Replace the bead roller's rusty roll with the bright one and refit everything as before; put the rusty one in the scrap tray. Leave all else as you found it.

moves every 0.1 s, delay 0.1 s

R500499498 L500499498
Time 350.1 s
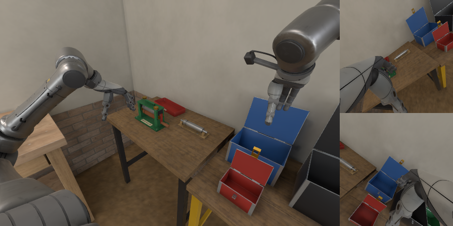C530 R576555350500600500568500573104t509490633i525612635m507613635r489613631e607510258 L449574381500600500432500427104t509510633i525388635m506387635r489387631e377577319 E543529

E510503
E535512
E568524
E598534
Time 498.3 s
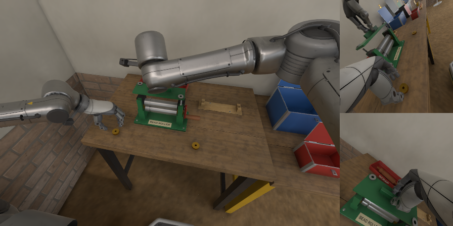C548 R489594372501600503520497598005t517539634i526559636m506560635r489547560e572536324 L438628349501600500411501455044t514479634i525420636m507419635r489418632e352556281 E509547

Rt506548470
Rt506548470
R501495498t506548470
Rt506548470
R501496498t506548470
Rt505548470
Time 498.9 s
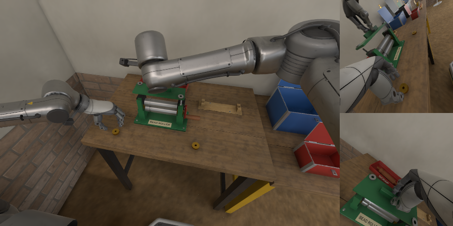C548 R489594372501600503520497598005t517539634i526559636m506560635r489547560e572536324 L438628349501600500411501455044t514479634i525420636m507419635r489418632e352556281 E509547

Rt505548470
R501497498500501500500t505548470
R502497498501501499500t505548470
R502497498501501499500t505548470i493472484
R501497498500501499500t505548470
R501498498500501499500t505548470
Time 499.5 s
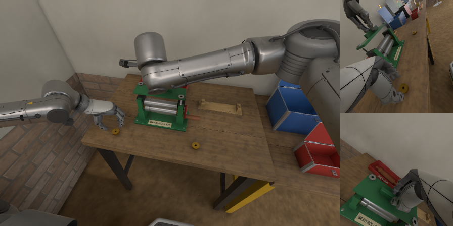C548 R490594372502600504521496598005t517538634i526559636m506560635r489547560e571536324 L438628349501600500411501455044t514479634i525420636m507419635r489418632e352556281 E509547

R501497497501501499500t505548470
R501497497501501499500t505548470
R502497498500501499500t505548470
Rt505548470
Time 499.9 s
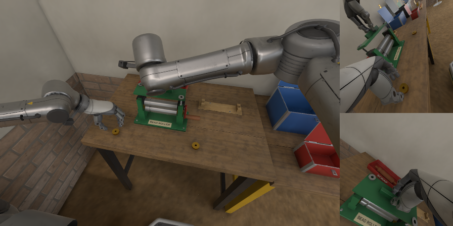C548 R490595371504600505522495597005t517538634i526559636m506560635r489547560e570536324 L438628349501600500411501455044t514479634i525420636m507419635r489418632e352556281 E509547

Rt505548471
Rt505548471
Rt505548470
Rt505548470
R500495498501501500500t505548470
Rt505548471
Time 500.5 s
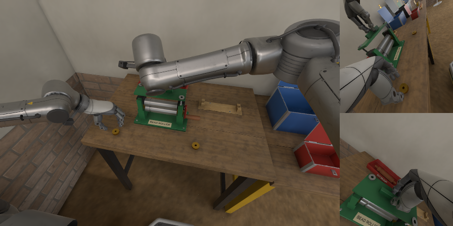C548 R490595371504600504523495597005t517538634i526559636m506560635r489547560e570536324 L438628349501600500411501455044t514479634i525420636m507419635r489418632e352556281 E509547

R500496499500501500500t505548471
R501498499t505548471
R501500498t504548470
R501501498t504548470i493472484
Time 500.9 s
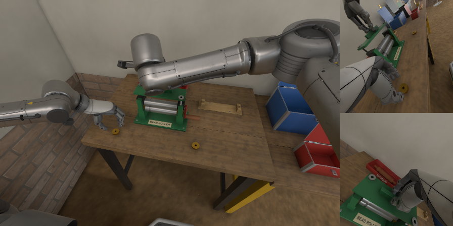C548 R490595371504600504524495597005t517538634i526559636m506560635r489547560e569536325 L438628349501600500411501455044t514479634i525420636m507419635r489418632e352556281 E509547

R501500499t504548471
R501499499t504548471
Rt504548471i493471484m499478487
Rt504548471
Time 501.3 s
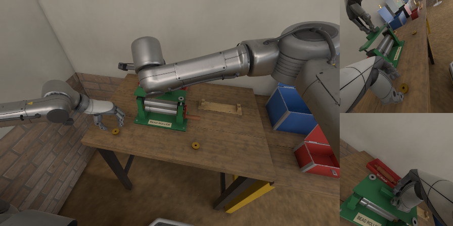C548 R490596371504600504524495597005t517538634i525559636m506560635r489547560e569537325 L438628349501600500411501455044t514479634i525420636m507419635r489418632e352556281 E509547

Rt504548471
Rt504548471
Rt504548471
Rt504548471
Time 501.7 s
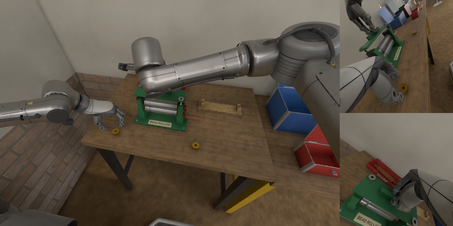C548 R490597371504600504524495597005t517538634i526559636m506560635r489547560e569538325 L438628349501600500411501455044t514479634i525420636m507419635r489418632e352556281 E509547

R502497498500500499500t504548471
R502499498t504548471
R501500499t504548471
R501500499t504547471
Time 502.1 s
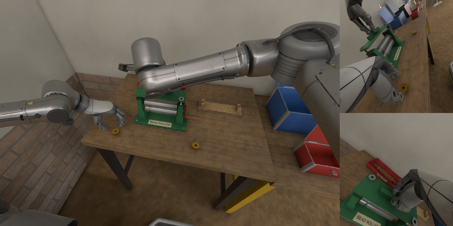C548 R490597371505600504524495597005t517538634i526559636m506560635r489547560e569538325 L438628349501600500411501455044t514479634i525420636m507419635r489418632e352556281 E509547

R501500498t504547471
R501502498t504547472
R501505498t504547472
R501506498t504547472
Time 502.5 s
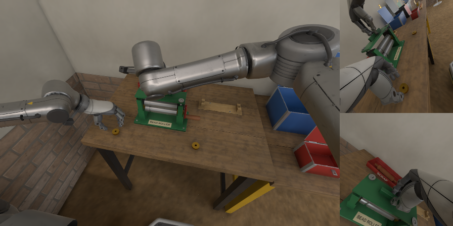C548 R490599371505600504524495597005t517538634i526559636m506560635r489547560e569539325 L438628349501600500411501455044t514479634i525420636m507419635r489418632e352556281 E509547

R501505498t503547472
R501502499t503547472
Rt503547472
Rt503547471
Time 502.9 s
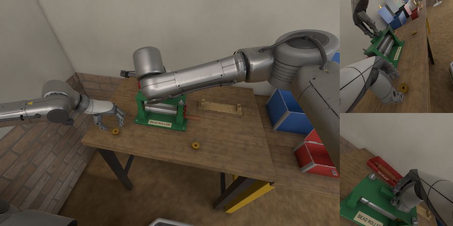C548 R490602371505600504524495597005t517538634i526559636m506560635r489547560e569541325 L438628349501600500411501455044t514479634i525420636m507419635r489418632e352556281 E509547

Rt503547471
R501501498t502545475i493473485m499480488
Rt500522492i497487495m500491496
R501500499t500499500i500501500m500499500
Rm499500500
R501499498m499501500
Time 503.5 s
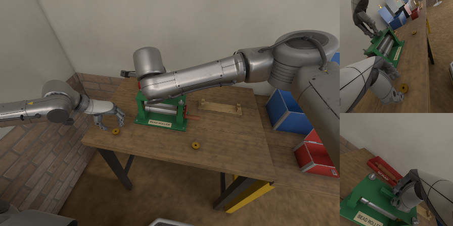C548 R490602372505600504524494597007t516537634i526560636m507561635r489547560e569541325 L438628349501600500411501455044t514479634i525420636m507419635r489418632e352556281 E509547

Rt500500499i500501500 L501499499
R501498498t500499499i500501499m500501499
R501489498t499496499i500506499m500505499r500499502e498492500
R502477497t500498500i499506499m501505499r500498505e500484499
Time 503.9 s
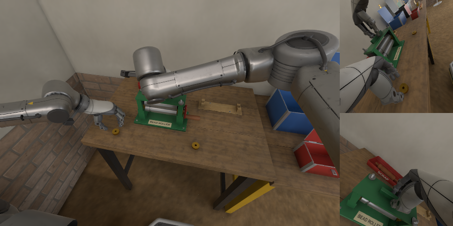C548 R490602372505600504524495597011t516535633i526562636m506563635r489547560e569541325 L438628349501600500411501455044t514479634i525420636m507419635r489418632e352556281 E509547

R512476486500498501500t499497501i499507500m501507500r500497507e515486497
R526485471500496501500t499495501i500507501m501507501r500498507e532492494
R536493462499495501500t499492501i500508501m500509501r500499505e541496491
R538499460498495501500t498490500i500509500m500510500r500500504e542500489
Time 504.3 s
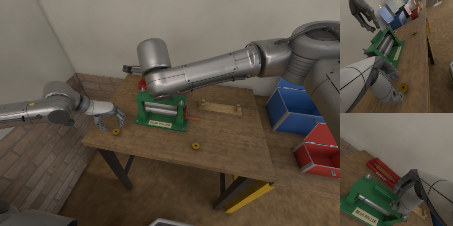C548 R495595366504600505521494598023t515531634i525570635m507570635r489544567e577537324 L438629349501600500411501455044t514479634i525420636m507419635r489418632e353557281 E509547

R537504460498495501500i500508500m500508500e542502487
R536509460498495500500m500504500e540505486
R534516462498495500500e538509485
R533523464498495500500
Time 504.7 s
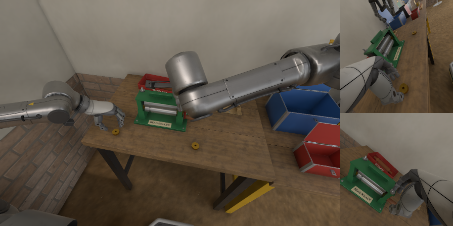C548 R511596349502600504514496599042t514522634i526580636m507580635r489544571e595537318 L438629349501600500411501455044t514479634i525420636m507419635r489418632e352557281 E509547

R529531468498495501500
R525538473498495501500
R519545479498495500500
R513548485498495500500e515535489
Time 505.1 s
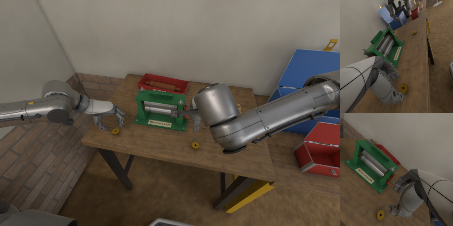C548 R523609336501600502506498600043t514521634i526580636m507581635r489544571e609546311 L438628349501600500411501455044t514479634i525420636m507419635r489418632e352556281 E509547

R507542491499496501500e510529491
R504530496499498501500e505521494
R502517498
R501506498500499500500
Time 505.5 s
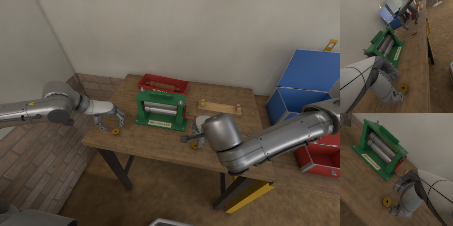C548 R526627331500600500500500600043t514521634i526580636m507581635r489544571e614560308 L437629349501600500411501455044t514479634i525420636m507419635r489418632e352557281 E509547

hold
hold
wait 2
R501499500
hold
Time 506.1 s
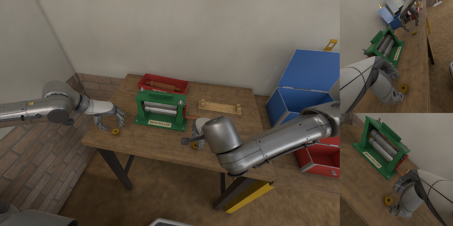C548 R526629331500600500499500600043t514521634i526580636m507581635r489544571e614561307 L438629349501600500411501455044t514479634i525420636m507419635r489418632e352556281 E509547

R500499500
hold
hold
hold
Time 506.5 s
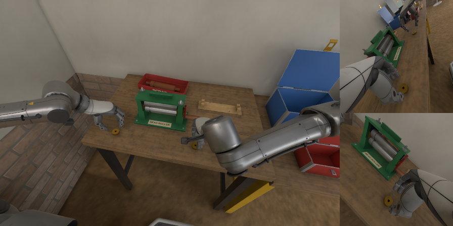C548 R526629332500600500499500600043t514521634i526580636m507581635r489544571e614561307 L438629349501600500411501455044t514479634i525420636m507419635r489418632e352556281 E509547

R501507499 L501507499
R500515499 L501515500500500501500
R500517499 L501518500
R500516499 L501516499
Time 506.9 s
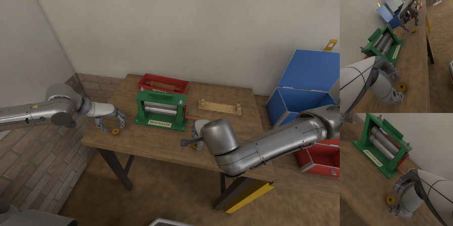C548 R526633332501600500499500600043t514521634i526580636m507581635r489544571e614563307 L438633350500600500411500455044t514479634i525420636m507419635r489418632e352559282 E509547

R501513498e499507499 L501512499
R501510498t500502500i500497500m500498500 L501509499t500497500i500502500m500502500r500502500
R501505499t501506500i500494500m500495500 L500505499t501494500i500506500m500505500r500506500
R501502499t501509500i500491500m500491500 L500502499t501491500i500509500m500508500r500509500
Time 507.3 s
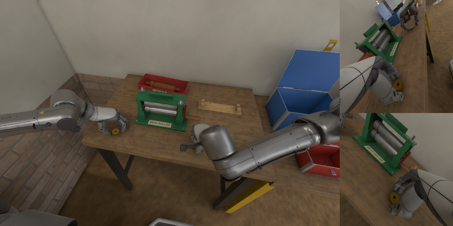C548 R526639331501600500499500600041t514522634i526579636m507579635r489544571e613567307 L438639350500600500411500455041t514478634i525421636m507420635r489419632e353564282 E509547

Rt502511500i500490500m500490500 Lt502490500i500510500m500510500r500510500
Rt502509501i500494500m500490500 L501500498t502490500i500506500m500511500r500507500
Rt500497500i500499500m500498500 Lt500501500m500505500r500506500
Rt500504498i499496498m500498498 Lt500497499i500503499m500500499r500505500
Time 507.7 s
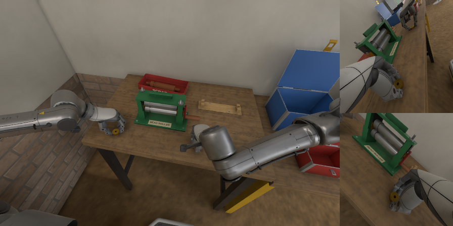C548 R526639332500600500499500600025t515529635i526571636m507571636r489544571e613568307 L438639350500600500411500455025t515471635i525429636m507430636r489430632e353565282 E509547

Rt501510496i499493498m500496497r500500497 Lt501491497i499506498m499501498
Rt502516496i499493498m500495498 Lt502484496i499508498m499502499
Rt501515496r500500497 Lt501484496i499508498m500503499
Rt501514497i499492498m499494498r500500497 Lt501485496i499509498m500504499r500501500
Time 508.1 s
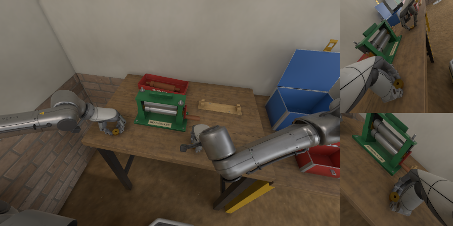C548 R526639332500600500499500600024t515530634i526570636m507570635r489544568e613568307 L438639350500600500411500455024t515470634i525429636m506430635r489435632e353565282 E509547

R500497499t501513497r500500497 L501498499t501486496
R500486499t501513497r500500497 L501487499t501486496
R501472500t501514497m500494498r500501497 L501473499t501487496i499510497
R500458501t501514496r500501497e503469504 L502459500t500489497i499509497
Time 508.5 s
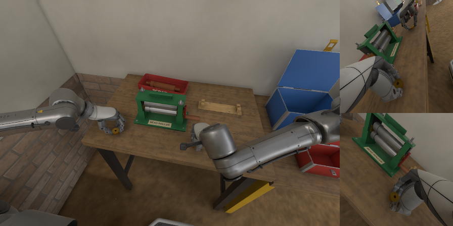C548 R526635331500600500499500600024t515530634i526570636m506570635r489544565e613567307 L438636350500600500411500455023t515469634i525429636m506430635r489435632e353563282 E509547

R499450502t501514496r500501497e501460505 L505450502t500491498i499509498m500503499
R497446505t501514496 L507448506t500489498i499509498
R495447509t501513497r500501498e497455504 L510449509t500487497m500504499
R492450516t501513497e492456504 L514452514t501486496i499509497
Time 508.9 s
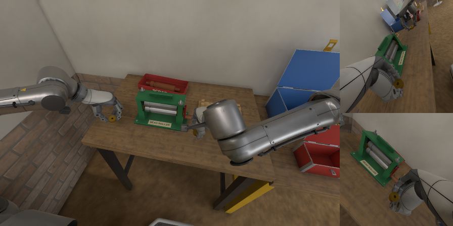C548 R525614334500600500499500600024t515530634i526570636m507570635r489545561e614551309 L440615352500600501411500455024t515470634i525430636m506430635r489435632e352551283 E509547

R489453522t501513497r499501499e489463504 L519456519t501486496
R484462530t501514496e486471506 L524463525t500486496
R481471537t501514496 L529469529t500487496i498510497m500504498
R479483542t501514496 L533478533t500487496
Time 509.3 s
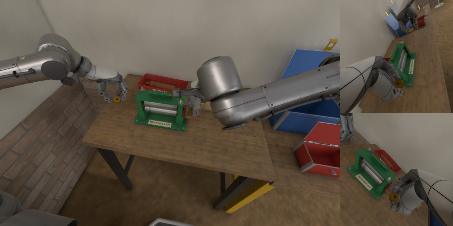C548 R519595345501600500499500600024t515530634i526570636m507570635r488546560e609534311 L448597361500600500411500455023t515469634i525429636m506430635r489436632e357550293 E509547

R478495541t501514496 L535487535t500487496
R485507529t501514497 L536495535t500487497
R493513515t501514497 L533501533t500487497m500503499
R498510505t501514497i498492498 L524508522t500486497
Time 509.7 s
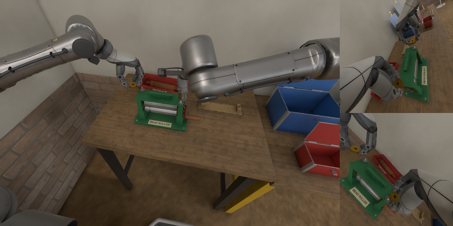C548 R511595360501600499500501600024t515530634i526570636m507570635r488546560e599533315 L463593376500600499411499455024t515470634i524429635m506430635r489436632e371558311 E509547

R500504499t501514496 L514512511t500486497
Rt501514496 L504509504t500486497
Rt501514496 L501503500t500486497
Rt501513496 Lt500486497
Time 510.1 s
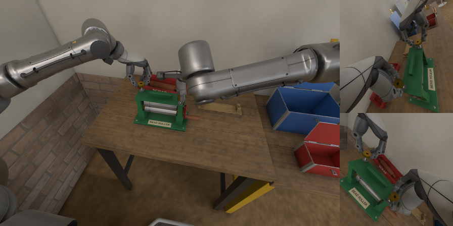C548 R510596361501600500499500600024t515530634i526570636m507570635r488546560e598536316 L468597382500600500411500455023t515470634i524429635m506430635r489436632e378562318 E509547

Rt501513496 Lt500486496
Rt501514496 Lt500486496
Rt500514497 Lt500486496
R501500499t500514497 L500500498t499487496
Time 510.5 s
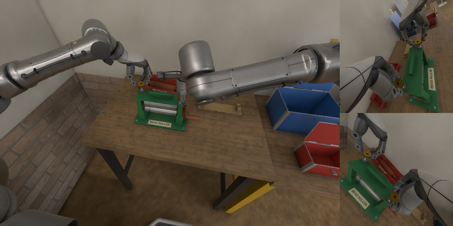C548 R511597361500600500499500600024t515530634i526570636m507570635r488546560e598536316 L468597382500600500411500455023t515469634i524429636m506430635r489436632e377562318 E509547

R501501499t500514497 L500501498t499487496
R501503498t500514496m500495498 L501503498t499487496
R501504498t500514496 L501504498t499486497e500499500
R501505499t500514496 L501505498t499486497e501502500
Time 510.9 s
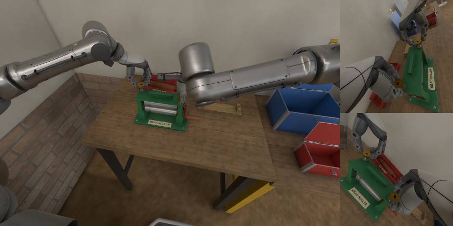C548 R511598361500600500499500600024t515530634i526570636m507570635r488546560e598536316 L468598382500600500411500455024t515470634i524429635m506430635r489436632e377563318 E509547

R501505499t500513496 L500505498t499486497e501504500
R500506499t500507498i500496499m500497499 L501505499t499493498i500505499m500502499
R500507499t500500501i500501500m500499500 L501503499t500500499i500501500m500501500
Rt500500501m500501500 Lt500501500i500499500m500500499r500499500
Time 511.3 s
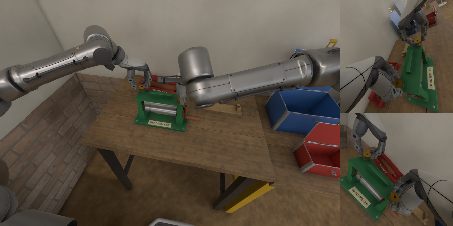C548 R510600361500600500499500600025t515529634i526570636m507570635r488546560e598538317 L468601382500600500411500455024t515470634i525429636m506430635r489436632e377564318 E509547

Rt500501500 Lt500501500m500499500
Rt500501499i500502500m500502500 Li500499500m500499500r500498500
Rt500500499m500502500 Lt500501500i500499500m500499500r500498500
Rt499496499i500505500m500506500r500500501 Lt499504500i500495500m500495500r500494500
Rt499492499i500508500m500509500r500498505 Lt499507500i500492500m500490500r500488500
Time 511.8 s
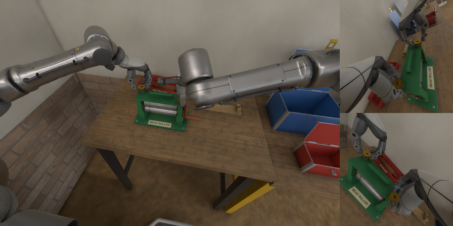C548 R511601361500600500499500600029t515527634i526572636m507572635r488546560e598539317 L468601382500600500411500455028t515472634i525427636m506428635r489434632e377564317 E509547

Rt499492500r501499506 L501499499r500487500
Rt499497500r501499506 Lm500496500
R501499498r500499506 Lt500502500
Rr500499505
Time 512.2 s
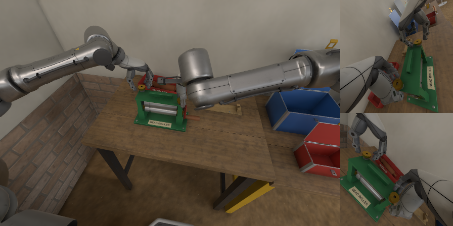C548 R511601361500600500499500600045t514520634i526580636m507580635r489545566e598539317 L468601382500600500411500455043t514478634i525419636m506419635r489420632e377564317 E509547

R501499498r500499503
hold
hold
R499499508 L509500502
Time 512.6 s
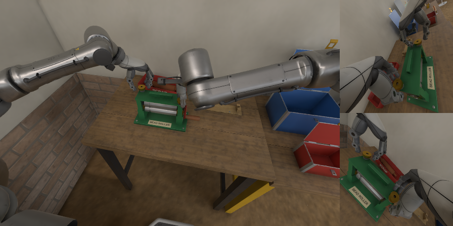C548 R511601361500600500499500600044t514521634i526580636m507581635r489543571e598539317 L468601382500600500411500455044t514479634i525419636m506419635r489419632e377564317 E509547

R497500517e494498503 L517500505
R494500513e491499504 L512500507
R492499506t501506500e492502504 L503500508
R491499504t502510500e492503504 L500500509500500499500t501491499
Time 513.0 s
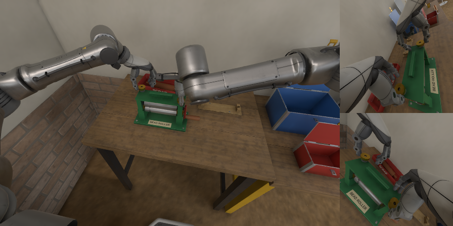C548 R508601366501600500499500600052t512512634i526580636m507581635r489543571e596538318 L472601384500600500411500455051t513486634i525419636m506419635r489419632e381565321 E509547

R492499504t502512500e490501504 L501500509t502490499
R494499505t502514500 L503500508t502490499
R496499506t502515499 L504499506t502490499
R499499507500500501500t503515499 L506499504t502490499
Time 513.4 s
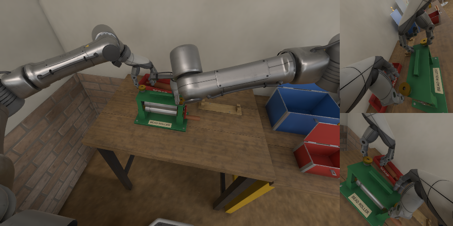C548 R505601367501600500500500600048t513516635i526580636m507581635r489543571e593539319 L472602388501600500411500455047t513482634i525419636m506419635r489419632e383565322 E509547

R502499507 L508499503
R505499506t501507499 L510499500t501492499
R507499506501500500500t500502499 L511499497t501494500
R508498504t499496500 L510499494
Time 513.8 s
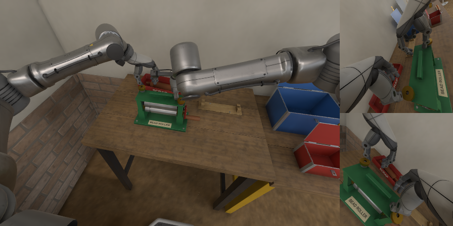C548 R505601370500600499500501600035t515529633i526580636m507581635r489543571e592539319 L475602389500600500411500455041t514476634i525419636m506419635r489419632e385566323 E509547

R508498503t499492501 L510499492t500498500
R510499501t498491501 L509499489t500501500
R512499500t498491501 L508500488t499505500
R514499498t498489501 L506500486t499507501
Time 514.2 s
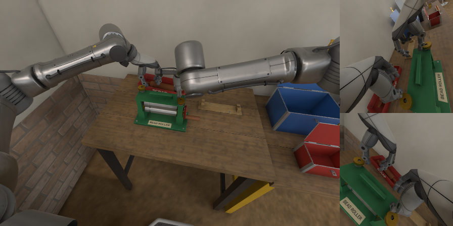C548 R509601372500600500500500600036t515528633i526580636m507581635r489543571e594539318 L479602387501600500411501455034t515470633i525419636m506419635r489419632e386566324 E509547

R514500496t498488501 L505500485t498509501
R513500494t498488501 L502501485t498511501
R511500492t498487501 L500501486t498511501
R508500491t498489501 L498501487t498511501
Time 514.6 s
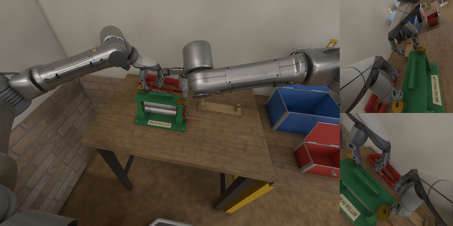C548 R514601372500600500500500600042t514522634i526580636m507581635r489543571e598539316 L480602382500600500411501455039t515474633i525419636m506419635r489419632e385567323 E509547

R506500491e505497497 L495500489t498509501
R504500491t500499500e503498498 L494499493t500503500
R501499492t501506499 L494499495t500497500
R499499493t501507499 L494500498t501496500
